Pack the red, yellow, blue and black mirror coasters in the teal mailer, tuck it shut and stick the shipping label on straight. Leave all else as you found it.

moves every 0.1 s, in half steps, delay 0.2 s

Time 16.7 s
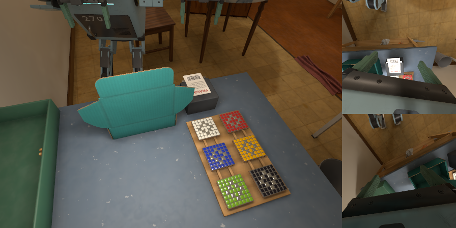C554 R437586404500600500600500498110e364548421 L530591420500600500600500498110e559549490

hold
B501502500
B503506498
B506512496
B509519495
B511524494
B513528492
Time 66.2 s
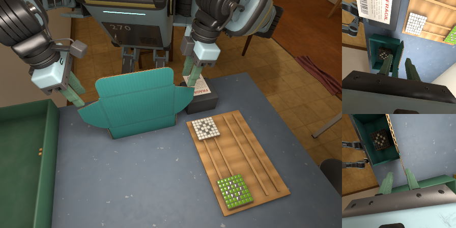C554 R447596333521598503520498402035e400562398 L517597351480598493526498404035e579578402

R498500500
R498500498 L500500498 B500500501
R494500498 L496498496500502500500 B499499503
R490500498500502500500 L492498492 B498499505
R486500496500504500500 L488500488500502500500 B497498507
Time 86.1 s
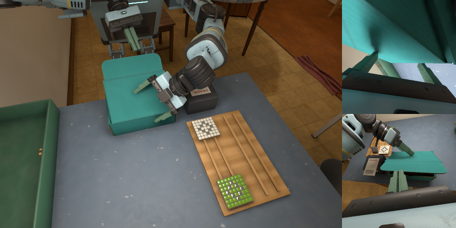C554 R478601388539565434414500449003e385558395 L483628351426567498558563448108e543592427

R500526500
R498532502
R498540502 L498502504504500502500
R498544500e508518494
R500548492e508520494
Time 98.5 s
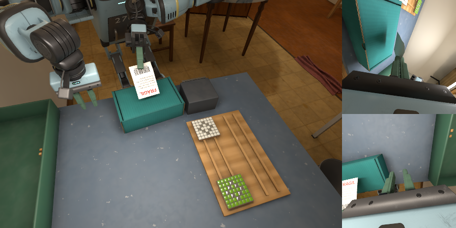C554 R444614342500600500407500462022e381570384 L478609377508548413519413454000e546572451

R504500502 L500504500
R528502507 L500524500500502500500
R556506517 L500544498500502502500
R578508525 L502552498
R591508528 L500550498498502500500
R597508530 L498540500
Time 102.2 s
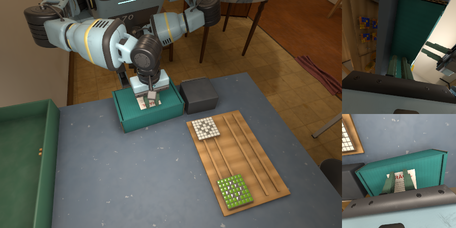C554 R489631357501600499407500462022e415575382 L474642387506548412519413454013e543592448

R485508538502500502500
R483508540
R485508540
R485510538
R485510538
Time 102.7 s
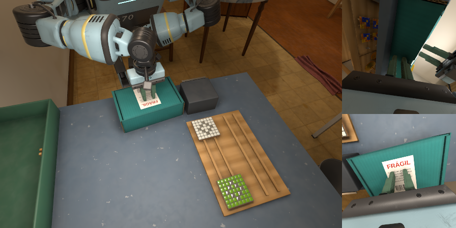C554 R485631367500600499407500463022e409574381 L474642387506548412519413454012e543592448

R483508538
R483508538
R485508536
R489508528
hold
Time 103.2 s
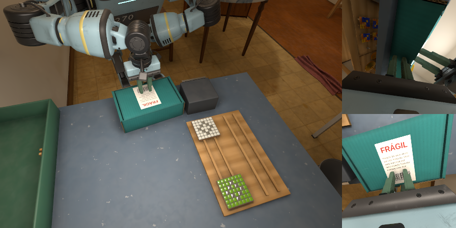C554 R481632376501600499407500463022e404573381 L474642387506548412519413454012e543592448

hold
hold
R500478498 L526490516
R498448490502500500514 L553476531e554474525
R484426476 L573460539e573460539
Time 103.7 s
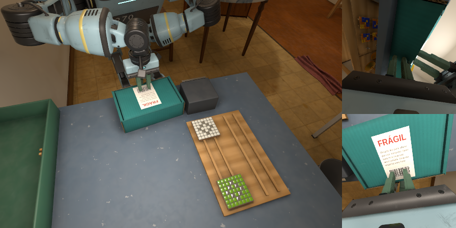C554 R480628377500600500407500462022e404572381 L478640389506548412519413454013e546591449

R459426465500500500534 L583452537502500500514e579458551
R437444461 L586446526e581456561
R423466461500500502527 L586446518500500500535e575456567
R419476459 L576450511e565460565
R419478459500500500528 L566454505500500500530e551464561
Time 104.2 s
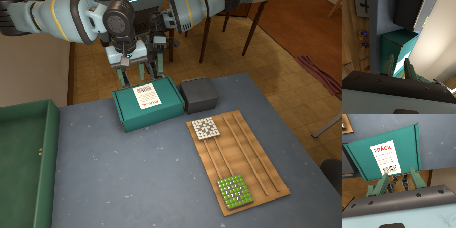C554 R465613367500600500407500462077e392567383 L501626396506548413519413454047e567580464

R417480461 L558458501
R419480463500500500519 L556458499500500500531
R433484469 L556460499
R452488477500500502500 L556458499500500500525
R474494488 L550462499
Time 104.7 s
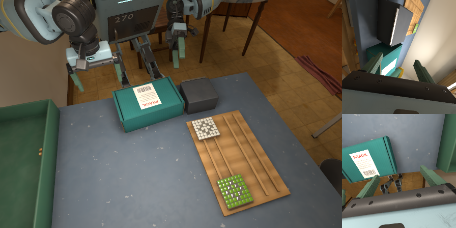C554 R446608358501600500407501462110e376568386 L515616396506548413519413454093e579572480

R492498496 L542470499
L524484498
L508494498
hold
hold
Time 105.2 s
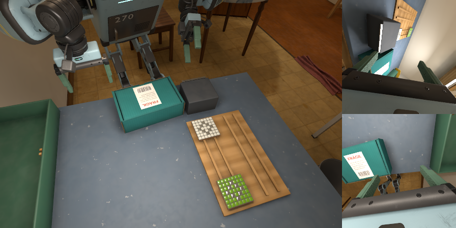C554 R443608357500600500407500462110e374568387 L524609396506548413519413454110e583569488

hold
hold
hold
hold
hold
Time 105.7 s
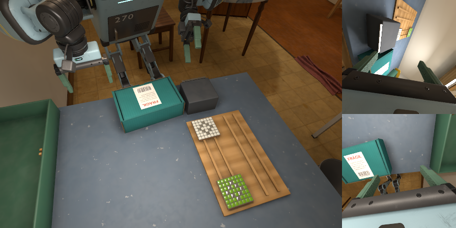C554 R443608357500600500407500462110e374568387 L524609396506548413519413454110e583569488

hold
hold
hold
hold
hold
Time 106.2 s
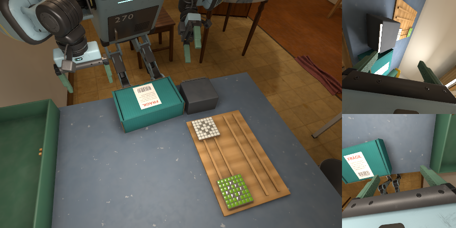C554 R443608357500600500407500462110e374568387 L524609396506548413519413454110e583569488

done
